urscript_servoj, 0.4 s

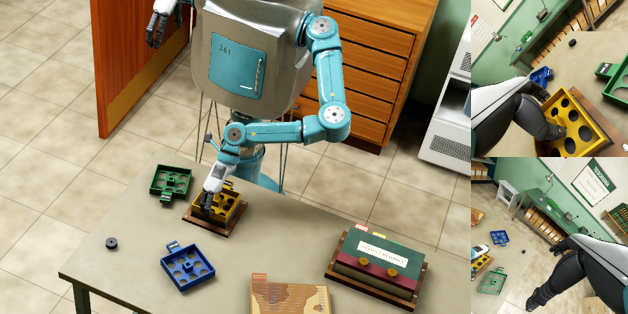R joints 122 14 -61 87 75 -115 66, 470 -51 517, 0 0 -100, 100 0 0, 96, tips 15 -12 123, 21 106 124, 4 106 125. L joints 75 38 -90 100 32 -71 80, 549 167 59, 1 2 -100, -100 -9 -1, 60, tips 15 -10 124, 21 -85 125, 4 -85 125. Torso joints 311. Base. Camera 1768 782 1530, -66 -30 -68, -49 87 9
servoj([2.1243, 0.2461, -1.0614, 1.5133, 1.3173, -2.0024, 1.1578]) # right
rq_move(0) # right
set_thumb([0.015, -0.012, 0.123]) # right
set_index([0.021, 0.106, 0.124]) # right
set_middle([0.004, 0.106, 0.125]) # right
servoj([1.3057, 0.6585, -1.5757, 1.7536, 0.5603, -1.2329, 1.3894]) # left
rq_move(95) # left
set_thumb([0.015, -0.010, 0.124]) # left
set_index([0.021, -0.085, 0.125]) # left
set_middle([0.004, -0.085, 0.125]) # left
set_torso([0.311])
set_base([0.000, 0.000, 0.0000])

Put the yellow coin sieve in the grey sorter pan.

servoj([1.3007, 0.6565, -1.5768, 1.7474, 0.5547, -1.2275, 1.3906]) # left
rq_move(81) # left
set_thumb([0.015, -0.007, 0.124]) # left
set_index([0.021, -0.088, 0.126]) # left
set_middle([0.004, -0.088, 0.125]) # left
